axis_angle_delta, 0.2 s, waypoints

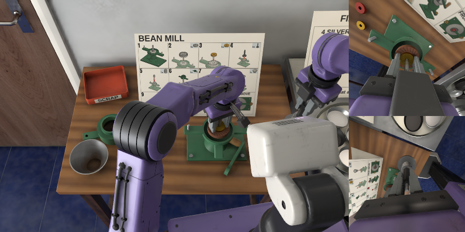R 382 -242 267, 0 0 -100, -94 -34 0, 18. L 448 -35 133, 0 0 -100, 23 -97 0, 36. Base. Camera -34 160 979, 54 -6 -84, -16 -99 -3

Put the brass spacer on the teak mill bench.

right position: 0.0 0.0 0.2; rotation: -0.45 -0.88 -0.14 0.1; gripper: 0.0
left position: 0.0 0.0 0.7; rotation: -0.26 -0.95 0.15 0.1; gripper: 2.6
base: 0.0 0.0 0.0
